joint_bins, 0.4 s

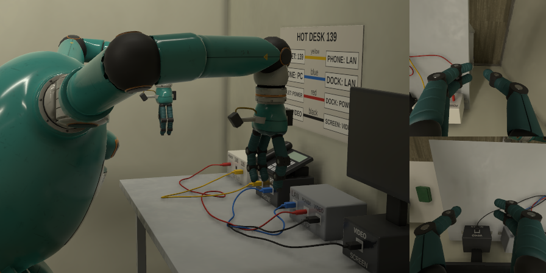R joints 111 110 -80 111 107 -90 -68, 415 -433 202, -1 0 -100, -8 100 0, 60, tips 0 -39 145, 12 38 146, -12 37 146. L joints 104 113 -84 104 105 -81 -76, 420 499 157, 1 0 -100, 1 100 0, 19, tips 0 19 146, 12 -17 146, -12 -17 147. Torso joints 390. Base. Camera -21 -1472 471, 28 95 -17, 96 -28 0

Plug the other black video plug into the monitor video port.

done
